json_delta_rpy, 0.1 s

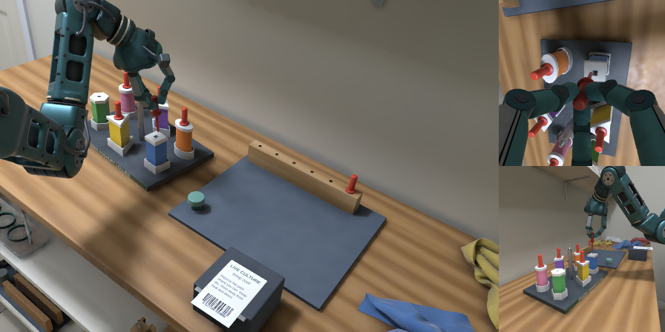R 537 148 202, 22 -17 -96, -77 58 -28, 9, tips 0 -13 152, 11 6 152, -12 7 152. Base. Camera -79 -485 711, 68 41 -61, 58 -81 10

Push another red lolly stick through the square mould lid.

{"arm": {"position": {"x": 0.0, "y": -0.1, "z": -0.7}, "rotation": {"roll": 1.3, "pitch": 1.0, "yaw": 0.0}, "grip": 0.00}}
